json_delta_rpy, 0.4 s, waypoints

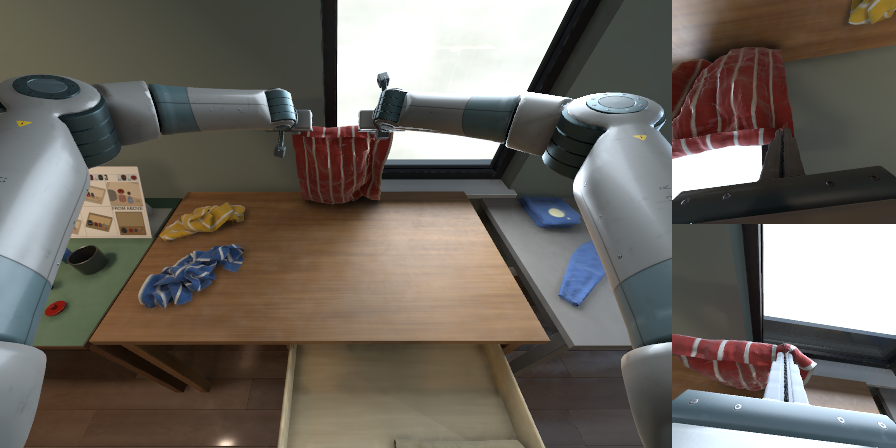R 920 -124 1218, 83 0 -56, 0 -100 0, 2. L 920 130 1217, 83 0 -56, 0 100 0, 3. Base. Head 0 45. Camera 140 0 1580, 70 0 -71, 0 -100 0

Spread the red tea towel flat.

{"right": {"position": {"x": -78.3, "y": -0.1, "z": -64.6}, "rotation": {"roll": -0.1, "pitch": 9.9, "yaw": 0.0}, "grip": 0.00}, "left": {"position": {"x": -79.3, "y": -0.2, "z": -63.8}, "rotation": {"roll": 0.0, "pitch": 9.9, "yaw": -0.1}, "grip": 0.03}, "base": {"forward": -0.2, "left": 0.0, "turn_left": 0.0}, "head": {"pan": 0.0, "tilt": -0.1}}
